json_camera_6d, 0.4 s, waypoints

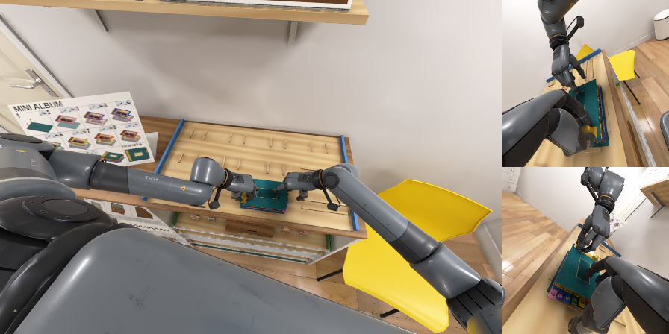R 141 103 712, -15 51 85, -94 -34 4, 47, tips 17 3 123, 27 89 124, 6 44 75, -13 40 67. L -24 112 692, -1 56 83, -96 22 -16, 13, tips 18 -31 123, 25 -60 124, 6 -62 124, -13 -40 59. Base. Head 19 56. Camera 707, 0 -56 -83
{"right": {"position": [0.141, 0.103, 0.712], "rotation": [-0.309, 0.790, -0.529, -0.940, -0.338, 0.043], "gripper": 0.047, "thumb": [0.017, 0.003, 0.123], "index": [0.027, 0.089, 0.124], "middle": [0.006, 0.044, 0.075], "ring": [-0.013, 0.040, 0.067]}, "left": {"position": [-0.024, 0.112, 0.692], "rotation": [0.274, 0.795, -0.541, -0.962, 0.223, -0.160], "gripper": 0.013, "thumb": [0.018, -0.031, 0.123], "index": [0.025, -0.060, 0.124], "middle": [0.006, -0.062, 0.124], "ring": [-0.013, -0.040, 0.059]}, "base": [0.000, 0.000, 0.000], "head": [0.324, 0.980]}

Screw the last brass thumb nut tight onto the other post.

{"right": {"position": [0.143, 0.106, 0.716], "rotation": [-0.306, 0.791, -0.530, -0.943, -0.328, 0.055], "gripper": 0.044, "thumb": [0.017, 0.004, 0.122], "index": [0.027, 0.085, 0.124], "middle": [0.006, 0.043, 0.075], "ring": [-0.013, 0.041, 0.067]}, "left": {"position": [-0.023, 0.110, 0.694], "rotation": [-0.166, 0.814, -0.556, -0.986, -0.138, 0.093], "gripper": 0.000, "thumb": [0.017, -0.041, 0.120], "index": [0.025, -0.056, 0.123], "middle": [0.006, -0.059, 0.122], "ring": [-0.013, -0.041, 0.057]}, "base": [0.000, 0.000, -0.001], "head": [0.327, 0.979]}
